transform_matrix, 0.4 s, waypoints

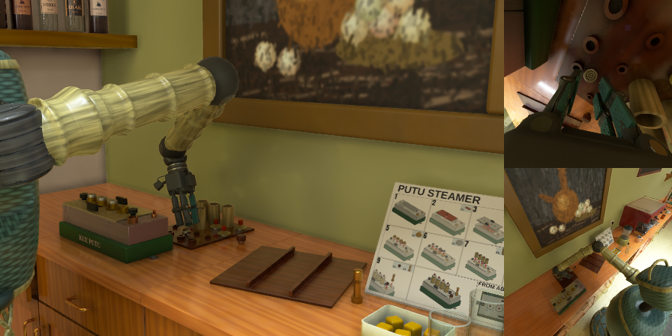R 734 109 61, -10 -41 -91, 94 26 -22, 32. Base. Camera -324 -1175 536, 71 68 -19, 69 -72 1
matrix: -0.331 0.938 -0.101 0.734 0.873 0.264 -0.410 0.109 -0.358 -0.224 -0.906 0.061; gripper: 0.032
base: 0.000 0.000 0.000

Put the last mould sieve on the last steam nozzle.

matrix: -0.322 0.940 -0.115 0.732 0.876 0.249 -0.413 0.097 -0.360 -0.234 -0.903 0.038
